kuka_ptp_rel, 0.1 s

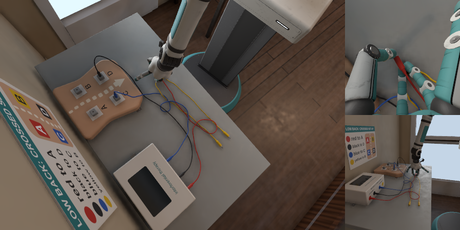R joints 12 55 111 -52 23 -43, 489 -168 19, -6 -30 -95, 16 94 -30, 19, tips 0 -33 146, 113 -37 129, 7 6 147, -6 8 147, -91 -30 143. Torso joints 760. Base. Camera 828 104 804, -29 -10 -95, -64 76 11

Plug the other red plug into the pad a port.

PTP_REL {A1 -2.00, A2 1.07, A3 -0.68, A4 -3.54, A5 3.64, A6 5.06}
GRIP(16.1)
